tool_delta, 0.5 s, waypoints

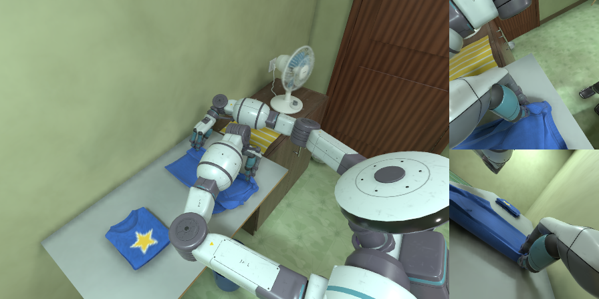R -142 931 1009, -32 91 -28, -57 -42 -71, 0, tips 22 45 153, 30 64 155, 6 60 154. L 110 928 806, -11 92 -37, -59 -37 -72, 0, tips 20 -45 154, 29 -63 155, 6 -63 154. Camera 970, 0 69 73, 100 0 0

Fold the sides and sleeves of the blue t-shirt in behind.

R500493502500500500500t504533486i498476489m501491495 L499493503499499499500t506465484i500524489m501509495
